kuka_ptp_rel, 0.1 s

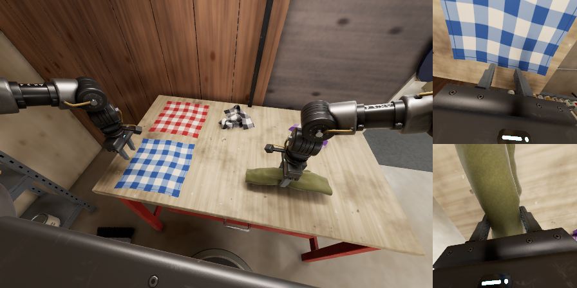R joints 96 23 -118 109 -64 -3 83, 478 -180 880, 1 0 -100, 100 0 1, 61. L joints 101 59 -123 102 -66 1 42, 466 454 889, 0 0 -100, -100 -1 0, 41. Torso joints 760. Base. Camera 126 14 1450, 63 12 -77, 18 -98 0

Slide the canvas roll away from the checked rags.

R: PTP_REL {A1 0.20, A2 2.26, A3 -0.32, A4 1.74, A5 -0.09, A6 -0.72, A7 -0.71}
R: GRIP(55.3)
